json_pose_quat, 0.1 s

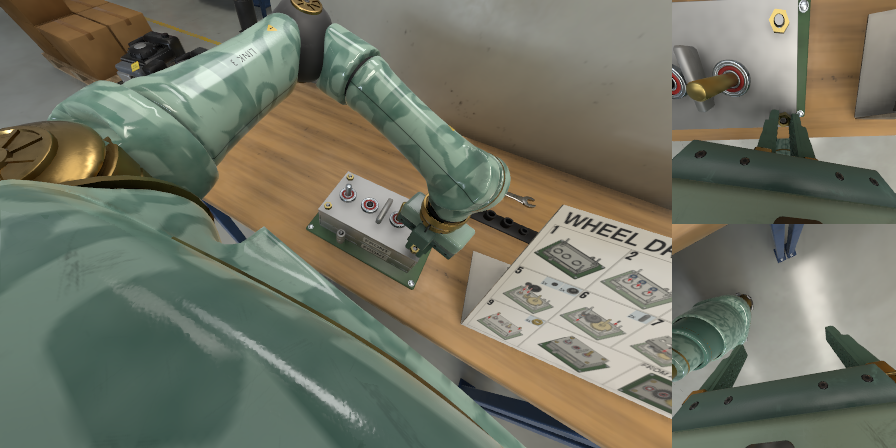R 120 -527 129, 0 -1 -100, 1 -100 1, 110. L 359 37 109, 0 0 -100, -12 -99 0, 16. Base. Head 40 60. Camera 106 43 539, 38 32 -87, 64 -77 0
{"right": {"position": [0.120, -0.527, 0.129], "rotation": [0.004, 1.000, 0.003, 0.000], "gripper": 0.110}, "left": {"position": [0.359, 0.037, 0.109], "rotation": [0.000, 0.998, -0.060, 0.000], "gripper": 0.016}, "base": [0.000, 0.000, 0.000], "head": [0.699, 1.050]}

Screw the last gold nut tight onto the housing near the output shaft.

{"left": {"position": [0.359, 0.037, 0.108], "gripper": 0.000}}
